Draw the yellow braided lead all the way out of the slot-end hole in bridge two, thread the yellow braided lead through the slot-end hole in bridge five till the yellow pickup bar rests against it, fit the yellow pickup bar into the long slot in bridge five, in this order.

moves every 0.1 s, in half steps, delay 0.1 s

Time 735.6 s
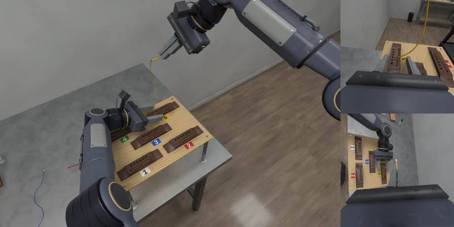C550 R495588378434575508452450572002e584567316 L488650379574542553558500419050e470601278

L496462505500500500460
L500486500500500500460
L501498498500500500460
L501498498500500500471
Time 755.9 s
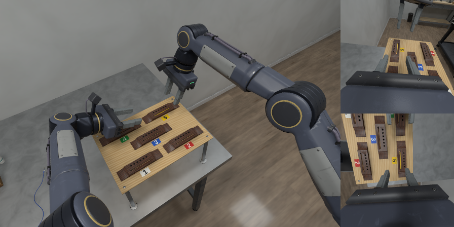C550 R501635382472596494443489581044e568585325 L471640367574542553559500419050e464595269

hold
hold
hold
hold
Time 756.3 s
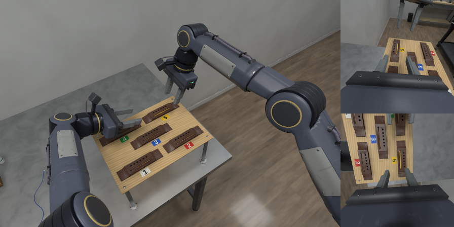C550 R501635382473596494443489581044e568585325 L471640367574542553559500419050e464595269

hold
hold
hold
hold
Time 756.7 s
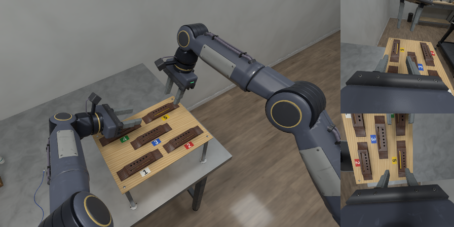C550 R501635382473596494443489581044e568585325 L471640367574542553559500419050e464595269

done
